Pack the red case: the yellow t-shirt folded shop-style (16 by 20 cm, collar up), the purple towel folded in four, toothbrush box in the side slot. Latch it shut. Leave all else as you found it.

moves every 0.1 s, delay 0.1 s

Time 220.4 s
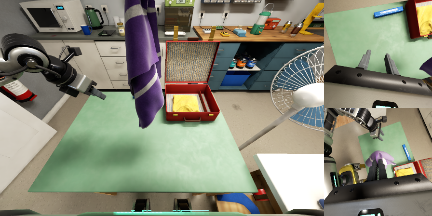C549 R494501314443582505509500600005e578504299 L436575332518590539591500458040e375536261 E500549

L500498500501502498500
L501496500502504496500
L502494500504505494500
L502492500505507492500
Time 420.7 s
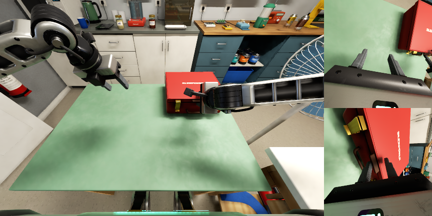C549 R542588341501571571500429571037e608526285 L459565332517591537598484494059e387533280 E500549

hold
hold
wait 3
R500500500
hold
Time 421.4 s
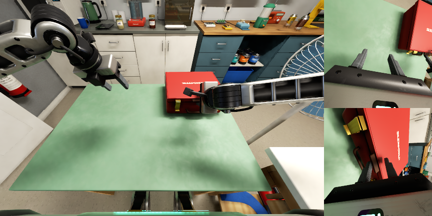C549 R542588341501571571500429571037e608526285 L459565332517591537598484494059e387533280 E500549

R500501500500499501500
R500502500
R500502500
R500502500
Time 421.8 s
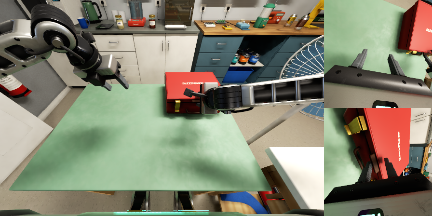C549 R542589341500571571500429571036e608526285 L459565332517591537598484494059e387533280 E500549

R500503500
R500504500
hold
R500502500
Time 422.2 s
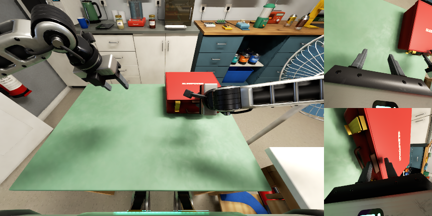C549 R542590341500571571500429571036e608527285 L459565332517591537598484494059e387533280 E500549

hold
hold
hold
R500497495500500500514
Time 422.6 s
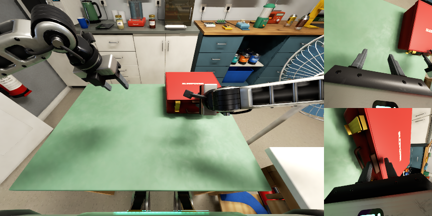C549 R542590341500571571500429571036e608527285 L459565332517591537598484494059e387533280 E500549

R501494490
R502489486498500500500
R502485483496500500500
R502481480494500500500
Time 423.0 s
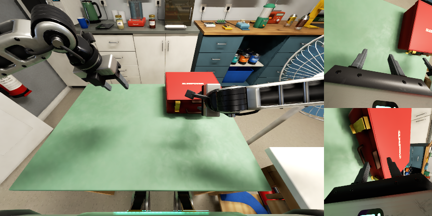C549 R543586335499573569500431573050e610525283 L459565332517591537598484494059e387533280 E500549

R504479479491500500500
R507481480488501501500e508482486
R508484481487502503500
R511486480486502504500
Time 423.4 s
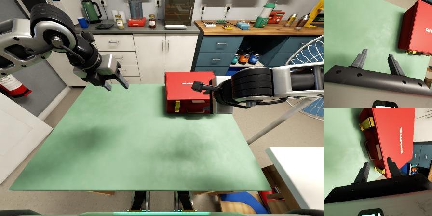C549 R545578327499581558501442581050e613519278 L459565332517591537598484494059e387532280 E500549

R514487481485502504500
R516489482485502504500
R518491483485502505500
R521494485486503505500
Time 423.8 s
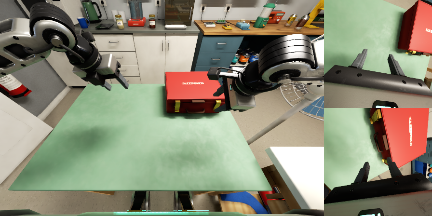C549 R551572318495592539507462592050e619517269 L459565332517591537598484494059e387532280 E500549

R523496487487504504500
R523497489489504503500
R523497491491504503500
R520498493493503502500
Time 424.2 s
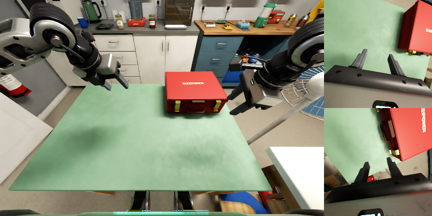C549 R561570313490597522514480597050e624520259 L459565332517591537598484494059e387532280 E500549

R515500495495502501500
R507501498497501500500
R502500499
hold
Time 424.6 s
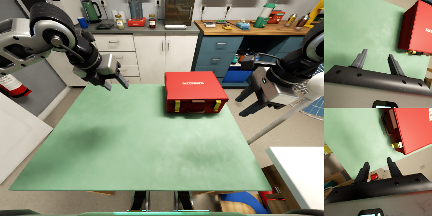C549 R566570311489598516517486598050e626522254 L459565332517591537598484494059e387532280 E500549

hold
hold
hold
hold
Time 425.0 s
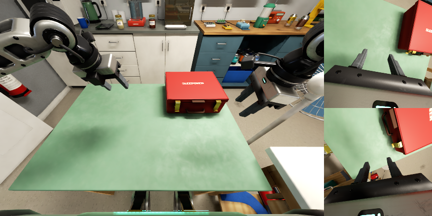C549 R566570311489598516517486598050e626522254 L459565332517591537598484494059e387532280 E500549

hold
hold
hold
hold
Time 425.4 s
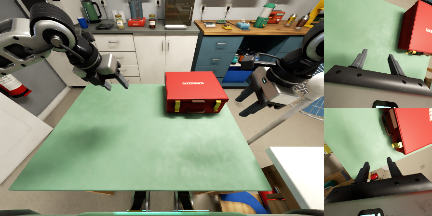C549 R566570311489598516517486598050e626522254 L459565332517591537598484494059e387532280 E500549

done
